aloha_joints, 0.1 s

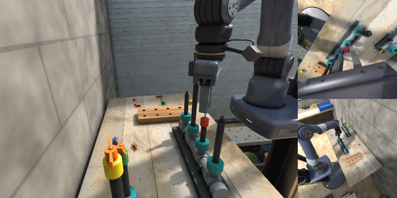R joints -34 31 78 0 71 67, 453 262 212, 0 0 -100, 54 84 0, 28. Torso joints 514. Base. Camera 628 636 401, -7 -92 -39, -99 10 -4
[-0.587, 0.548, 1.360, -0.001, 1.232, 1.161, 0.25, 0.514, 0.000, 0.000, 0.000]

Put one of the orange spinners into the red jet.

[-0.526, 0.577, 1.291, -0.001, 1.274, 1.171, 0.23, 0.514, 0.000, 0.000, 0.000]
